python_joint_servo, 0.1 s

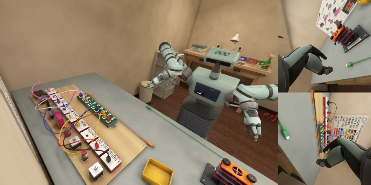R joints 159 68 -125 113 -140 104 -161, 583 -283 172, 1 -71 -71, 100 1 0, 18, tips 13 18 104, 13 60 106, 5 37 63. L joints 158 76 -123 117 -146 110 -134, 578 301 174, 8 44 -89, -89 -38 -27, 19, tips 13 -18 105, 13 -61 106, 5 -37 62. Torso joints 87. Base. Camera 1229 147 565, -67 -53 -51, -67 73 12
right.servo_j([2.781, 1.195, -2.186, 1.976, -2.442, 1.812, -2.818])
right.gripper.move(0.018)
right.move_thumb(0.013, 0.018, 0.104)
right.move_index(0.013, 0.060, 0.106)
right.move_middle(0.005, 0.037, 0.063)
left.servo_j([2.764, 1.324, -2.139, 2.036, -2.555, 1.913, -2.332])
left.gripper.move(0.019)
left.move_thumb(0.013, -0.018, 0.105)
left.move_index(0.013, -0.061, 0.106)
left.move_middle(0.005, -0.037, 0.062)
torso.move(0.087)
base.move(0.000, 0.000, 0.000)

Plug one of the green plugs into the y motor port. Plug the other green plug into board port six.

right.servo_j([2.687, 1.122, -2.178, 1.990, -2.485, 1.807, -2.677])
right.gripper.move(0.031)
right.move_thumb(0.013, 0.008, 0.104)
right.move_index(0.013, 0.070, 0.106)
left.servo_j([2.697, 1.316, -2.175, 2.037, -2.584, 1.819, -2.401])
left.gripper.move(0.031)
left.move_thumb(0.013, -0.009, 0.105)
left.move_index(0.013, -0.070, 0.106)
